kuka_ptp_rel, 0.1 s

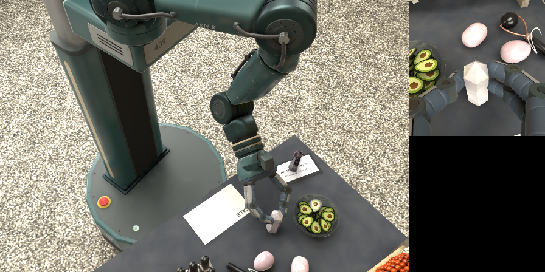R joints 43 -71 86 120 -132 78 -68, 489 -111 53, 78 -41 -47, -47 -88 0, 16, tips 0 -16 122, 10 15 122, -10 15 123. Torso joints 719. Camera 568 -427 731, -36 46 -81, 79 62 0

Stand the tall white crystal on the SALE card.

GRIP(1.4)
SET_middle({middle_x 0.0, middle_y -1.2, middle_z 0.4})
